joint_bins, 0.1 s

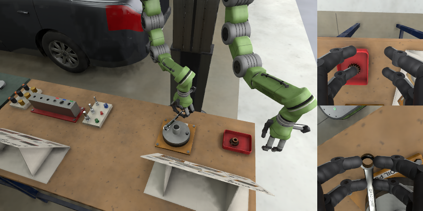R joints -38 -1 20 90 127 137 104, 391 41 42, 2 0 -100, 47 88 1, 13, tips 18 -17 131, 18 12 130, -18 10 130, -18 -12 130. L joints 27 20 32 60 60 -147 -148, 534 430 147, 0 0 -100, 100 -1 0, 40, tips 18 28 147, 18 -28 147, -18 -28 147, -18 28 147. Torso joints 840. Base. Camera 1052 140 885, -61 -21 -76, -28 96 -4

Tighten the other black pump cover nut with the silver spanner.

127 132 127 125 127 128 134 0 128 128 128 128 128 128 128 128 128 128 128 128 128 128 128 128 128 128 128 81 128 128 128 128 128 128 128 128 128 128 128 128 128 128 128 128
